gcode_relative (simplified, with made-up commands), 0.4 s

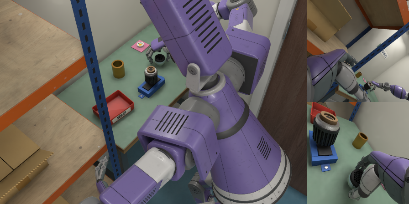R 472 -412 37, 0 0 -100, 85 53 0, 62, tips 15 8 125, 24 85 125, 7 85 126, -10 40 66. L 230 243 230, 4 -100 -3, -100 -4 -8, 96, tips 15 12 123, 21 -106 124, 4 -106 125, -13 -107 122. Base. Camera -139 626 1170, 34 -54 -77, -86 -50 -3

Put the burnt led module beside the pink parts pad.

T1 G91 G1 X-2.0 Y7.0 Z42.0 A0.0 B0.0 C-0.6 S51.9
T1 M100 (thumb) -0.1 4.4 0.0
T1 M100 (index) -1.0 -5.2 0.0
T1 M100 (middle) 0.0 -5.2 0.0
